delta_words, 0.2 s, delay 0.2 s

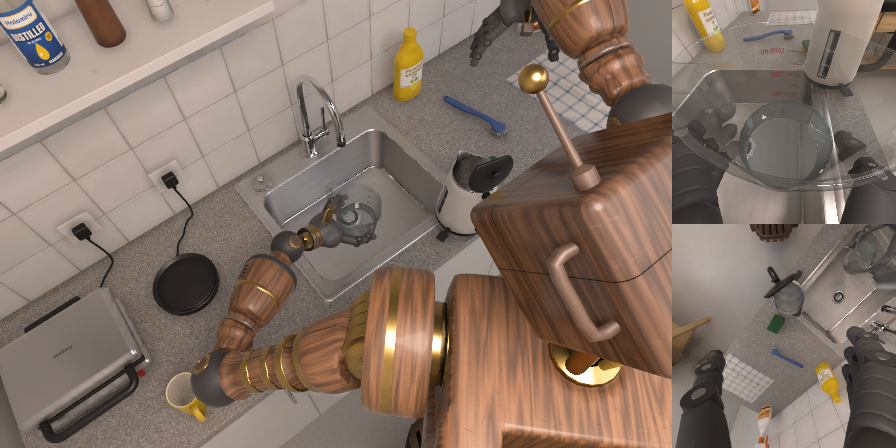R 292 672 789, 0 100 0, -99 0 15, 126, tips 0 -75 145, 23 74 147, 0 74 147, -23 74 147. L -44 1093 685, 64 49 59, 63 11 -77, 105, tips 0 65 145, 23 -58 147, 0 -57 147, -23 -55 147. Camera 2133, -7 85 52, 100 8 0

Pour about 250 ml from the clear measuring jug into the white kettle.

R away 1 tipaway 0 L right 83 up 38 away 67 tipaway 10 cw 12 tipleft 9 close 15t500462501i500519501m500522501r500523500
